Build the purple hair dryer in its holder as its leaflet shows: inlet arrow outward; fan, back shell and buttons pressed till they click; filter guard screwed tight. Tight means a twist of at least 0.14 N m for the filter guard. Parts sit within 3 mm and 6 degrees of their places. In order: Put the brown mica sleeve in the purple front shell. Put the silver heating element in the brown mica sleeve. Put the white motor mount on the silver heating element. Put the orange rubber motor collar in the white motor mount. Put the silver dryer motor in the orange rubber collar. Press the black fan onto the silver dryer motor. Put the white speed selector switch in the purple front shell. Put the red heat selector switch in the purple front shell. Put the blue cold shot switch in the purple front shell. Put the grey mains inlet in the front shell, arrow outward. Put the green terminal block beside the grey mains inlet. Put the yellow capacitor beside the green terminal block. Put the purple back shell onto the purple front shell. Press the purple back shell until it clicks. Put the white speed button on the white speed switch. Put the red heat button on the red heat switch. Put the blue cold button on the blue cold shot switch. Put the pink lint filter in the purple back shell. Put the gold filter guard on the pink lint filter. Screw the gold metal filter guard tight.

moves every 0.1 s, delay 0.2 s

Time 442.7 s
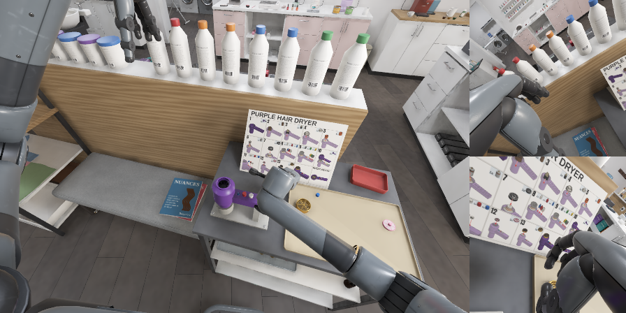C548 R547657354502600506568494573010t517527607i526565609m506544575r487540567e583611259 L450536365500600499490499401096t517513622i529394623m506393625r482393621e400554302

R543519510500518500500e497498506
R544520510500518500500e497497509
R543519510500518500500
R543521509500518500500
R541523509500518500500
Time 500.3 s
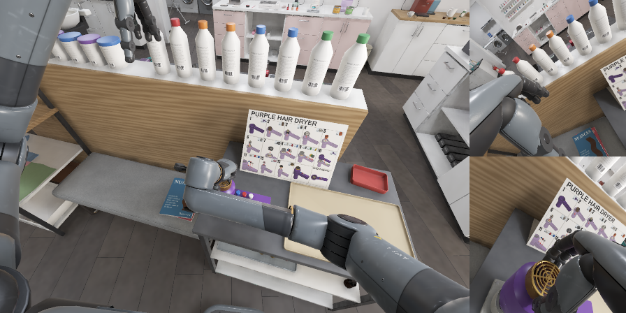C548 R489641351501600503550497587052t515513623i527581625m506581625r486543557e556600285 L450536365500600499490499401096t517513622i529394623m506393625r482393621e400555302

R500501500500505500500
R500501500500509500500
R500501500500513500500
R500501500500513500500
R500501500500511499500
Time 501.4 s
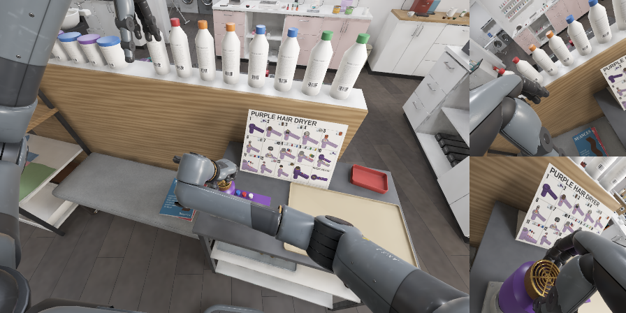C548 R489641351502600502567497574051t514513623i527581625m506581625r486543557e549601284 L450536365500600499490499401096t517513622i529394623m506393625r482393621e400555302

Rt500499500i500501500m500501500
Rt500498500i500502500m500502500
R500498500500500500500t500498500i500502500m500503500
R500487500t501494500i501506500m500506500r500499502e502496505
R500476500500499500500t502492500i501507500m500508500r500499505e503493507
R501470498500495500500t503494500r500499505e507494507
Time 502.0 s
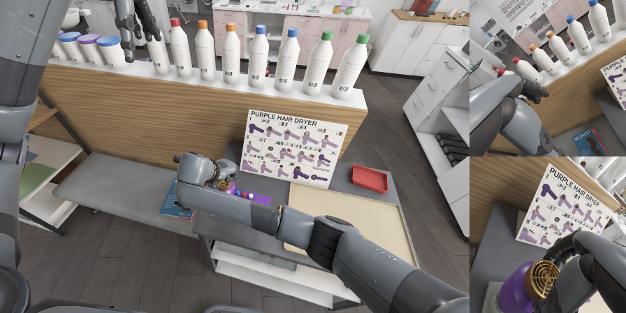C548 R489641351502600502568497574058t513509623i527584625m506584625r486543557e549601284 L450536365500600499490499401096t517513622i529394623m506393625r482393621e400554302

R502469496500491500500r500499505e512495506
R504471494500487500500r500499505
R506474491500484500500r500499504
R508478487500483500500t501500500e528494504
R509481484500483500500e532490505
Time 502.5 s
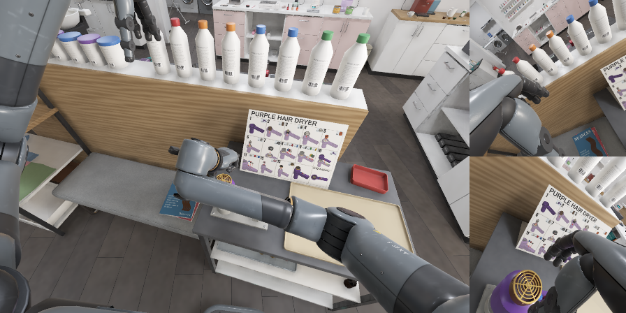C548 R490625349501600503555497583072t516503623i528590625m506591625r487541565e554598287 L450536365500600499490499401096t517513622i529394623m506393625r482393621e400554302

R511485481500483499500e532492501
R512487479499483499500e530496496
R512489479499487500500
R510489482499492500500
R506493489500496500500
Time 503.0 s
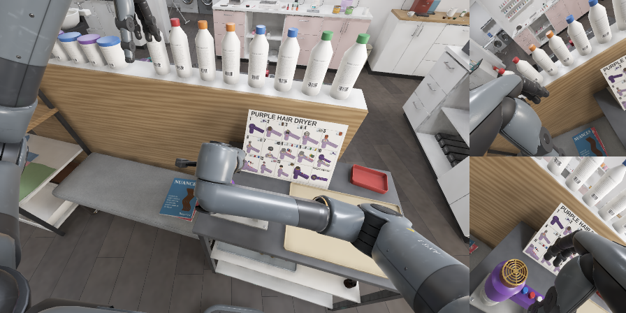C548 R495616339501600503527497596072t517503623i528590625m506591625r487540566e570595288 L450536365500600499490499401096t517513622i529394623m506393625r482393621e400555302

hold
hold
hold
R500500500
hold
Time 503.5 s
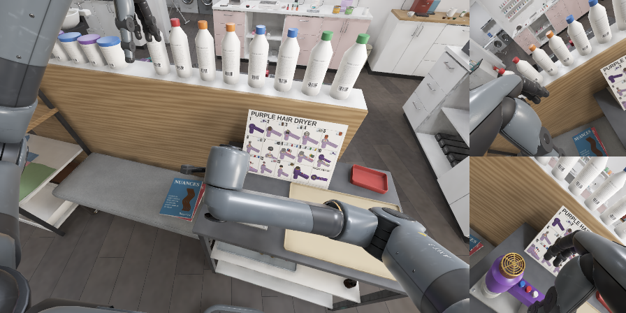C548 R498614335501600503521497598072t517503623i528590625m506591625r487540566e575595286 L450536365500600499490499401096t517513622i529394623m506393625r482393621e400555302

hold
hold
hold
hold
hold
hold
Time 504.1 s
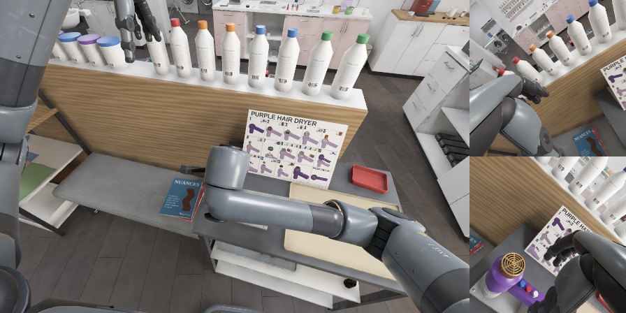C548 R498614335501600503522497598072t517503623i528590625m506591625r487540566e575595286 L450536365500600499490499401096t517513622i529394623m506393625r482393621e400555302

hold
hold
hold
hold
hold
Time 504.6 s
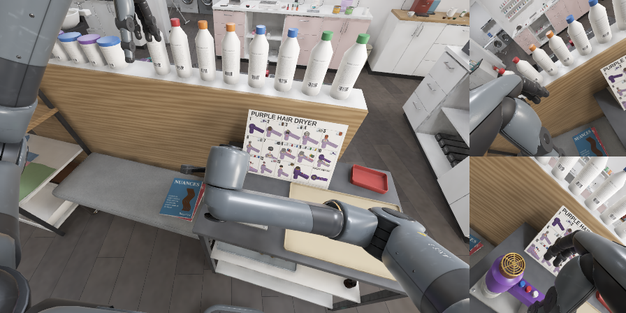C548 R498614335501600503522497598072t517503623i528590625m506591625r487540566e575595286 L450536365500600499490499401096t517513622i529394623m506393625r482393621e400555302

done
